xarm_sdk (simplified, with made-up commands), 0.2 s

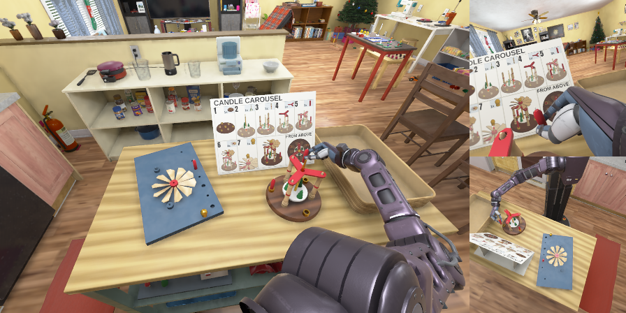R 300 -607 149, 69 40 -60, 50 -86 0, 4, tips 13 26 104, 14 46 106, 5 38 53, -9 35 47, -18 35 43. Base. Head -43 44. Camera 108 -60 641, 52 -49 -70, -69 -73 0
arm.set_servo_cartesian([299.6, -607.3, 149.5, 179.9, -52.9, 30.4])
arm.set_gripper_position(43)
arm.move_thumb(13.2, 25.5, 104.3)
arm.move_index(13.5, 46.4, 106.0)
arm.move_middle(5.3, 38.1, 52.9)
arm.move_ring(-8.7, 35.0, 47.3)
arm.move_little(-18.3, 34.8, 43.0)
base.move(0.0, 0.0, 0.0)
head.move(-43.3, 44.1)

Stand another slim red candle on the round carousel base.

arm.set_servo_cartesian([274.5, -607.6, 113.1, 180.0, -53.1, 31.3])
arm.set_gripper_position(0)
arm.move_thumb(15.2, 39.5, 100.2)
arm.move_index(16.4, 31.6, 100.0)
arm.move_middle(5.3, 38.1, 52.8)
arm.move_ring(-8.9, 35.1, 47.2)
arm.move_little(-17.9, 34.8, 42.9)
base.move(0.1, 0.1, 0.0)
